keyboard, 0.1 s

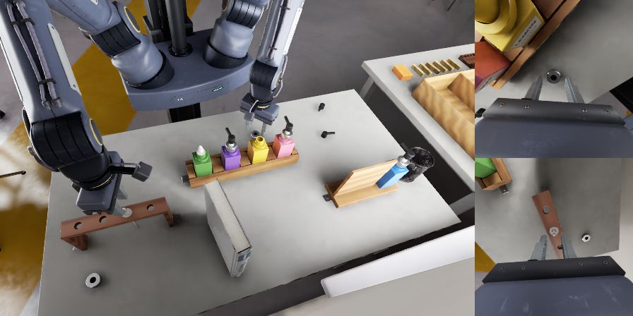R -228 526 227, 0 100 0, 5 0 -100, 28. L 98 653 562, 0 100 0, -86 0 52, 45. Base. Camera 693, 4 83 56, 100 -5 0

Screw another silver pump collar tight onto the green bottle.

L> d1 f9 w1
